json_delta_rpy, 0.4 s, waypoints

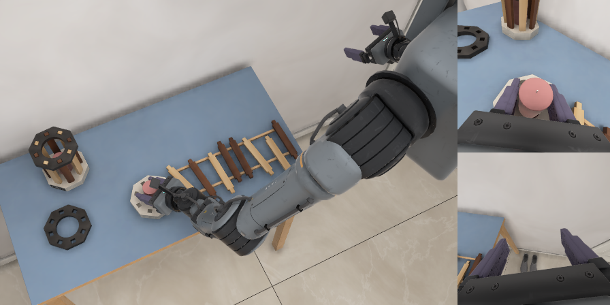R 317 -263 287, 77 -14 -62, -6 -99 15, 94. L 490 415 54, 79 17 -58, 21 -98 0, 50. Base. Camera -79 687 1493, 30 -33 -90, -70 -71 2

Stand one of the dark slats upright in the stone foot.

{"right": {"position": {"x": -0.2, "y": -0.2, "z": 0.1}}, "left": {"position": {"x": -1.9, "y": -0.2, "z": 0.1}, "rotation": {"roll": 0.3, "pitch": 0.1, "yaw": 0.0}, "grip": 0.61}, "base": {"forward": -0.1, "left": 0.0, "turn_left": 0.0}}
